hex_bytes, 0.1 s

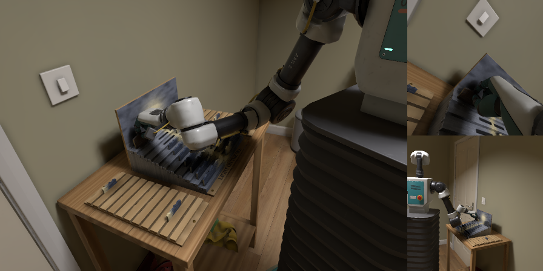R -200 395 655, -31 90 31, -72 -43 55, 0, tips 19 60 116, 21 74 127, 7 43 74, -10 40 66, -22 39 60. Base. Camera 1354, -3 52 86, 100 6 0

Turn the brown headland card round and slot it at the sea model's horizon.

7FC7FE80280E81680AFFF800800800800800800800800800800800800800800800800800800
